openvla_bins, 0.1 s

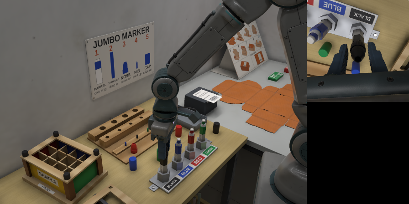R 32 147 841, 0 87 49, -33 46 -82, 33. Camera 652, 0 -87 -49

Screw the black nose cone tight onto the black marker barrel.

128 128 128 128 127 128 50
